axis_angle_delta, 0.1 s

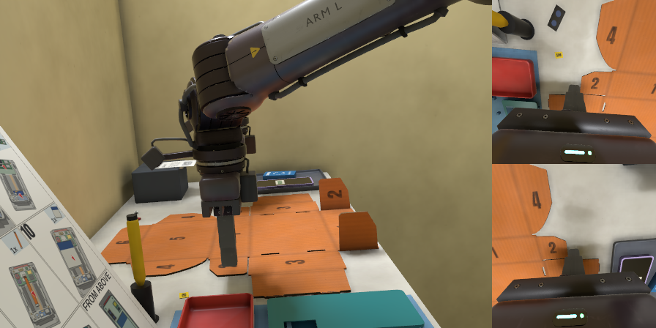R 458 -339 37, 0 0 -100, -1 -100 0, 0. L 462 27 36, 0 0 -100, -2 -100 0, 0. Base. Camera 417 639 278, 2 -98 -19, -100 0 -8

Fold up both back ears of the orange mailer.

right position: 0.0 0.0 -0.3
left position: 0.0 0.0 -0.4; rotation: -0.51 0.80 0.32 0.3; gripper: 0.0
base: 0.0 0.0 0.0
